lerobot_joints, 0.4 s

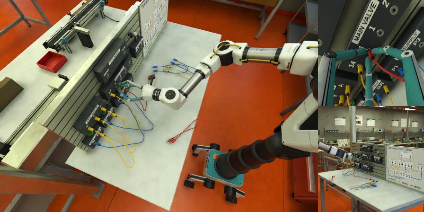R joints 64 23 -95 83 -16 -65 -76, 821 -40 217, 97 -6 -23, -22 2 -97, 14, tips 0 -17 200, 11 2 197, -12 0 196. Torso joints 476. Base. Camera 484 371 899, 14 -47 -87, -95 -31 2
{"j1.pos": 64.1, "j2.pos": 23.3, "j3.pos": -95.5, "j4.pos": 82.8, "j5.pos": -16.5, "j6.pos": -65.1, "j7.pos": -76.0, "grip.pos": 8, "thumb_x.pos": 0.0, "thumb_y.pos": -17.4, "thumb_z.pos": 199.6, "index_x.pos": 11.0, "index_y.pos": 2.1, "index_z.pos": 196.5, "middle_x.pos": -12.0, "middle_y.pos": 0.0, "middle_z.pos": 196.3, "t1.pos": 476.1, "forward.pos": 0.0, "left.pos": 0.0, "turn_left.pos": 0.0}

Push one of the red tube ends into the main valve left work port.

{"j1.pos": 62.2, "j2.pos": 22.8, "j3.pos": -96.4, "j4.pos": 79.8, "j5.pos": -24.7, "j6.pos": -64.7, "j7.pos": -70.7, "grip.pos": 7, "thumb_x.pos": 0.0, "thumb_y.pos": -17.0, "thumb_z.pos": 199.6, "index_x.pos": 10.5, "index_y.pos": 2.6, "index_z.pos": 196.5, "middle_x.pos": -8.5, "middle_y.pos": 5.0, "middle_z.pos": 196.6, "t1.pos": 476.1, "forward.pos": 0.0, "left.pos": -0.2, "turn_left.pos": 0.0}
